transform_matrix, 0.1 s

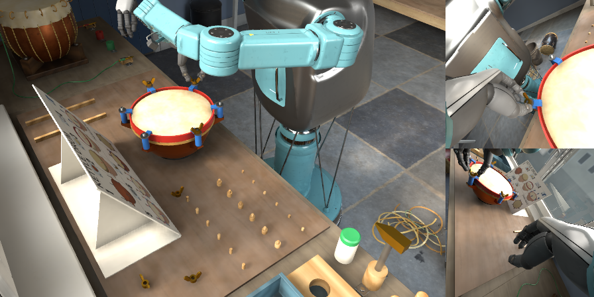R 502 -330 212, 0 0 -100, 62 78 0, 26, tips 15 26 125, 24 67 126, 6 67 125. L 392 -32 173, 0 0 -100, 96 -29 0, 20, tips 20 -29 125, 21 -65 127, 4 -64 125. Base. Camera 727 934 790, -30 -68 -67, -91 41 -1
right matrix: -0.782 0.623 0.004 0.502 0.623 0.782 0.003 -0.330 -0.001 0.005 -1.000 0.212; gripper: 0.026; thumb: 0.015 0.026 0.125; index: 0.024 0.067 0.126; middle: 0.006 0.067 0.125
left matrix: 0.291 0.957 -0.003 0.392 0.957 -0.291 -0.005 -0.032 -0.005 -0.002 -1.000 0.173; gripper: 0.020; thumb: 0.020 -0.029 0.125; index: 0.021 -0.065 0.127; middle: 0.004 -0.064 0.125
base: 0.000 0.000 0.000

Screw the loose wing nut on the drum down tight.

right matrix: -0.782 0.623 0.003 0.502 0.623 0.782 0.003 -0.330 -0.001 0.004 -1.000 0.211; gripper: 0.027; thumb: 0.015 0.027 0.125; middle: 0.005 0.068 0.126
left matrix: 0.300 0.954 -0.002 0.392 0.954 -0.300 -0.002 -0.031 -0.003 -0.001 -1.000 0.172; gripper: 0.005; thumb: 0.006 -0.037 0.122; index: 0.023 -0.058 0.124
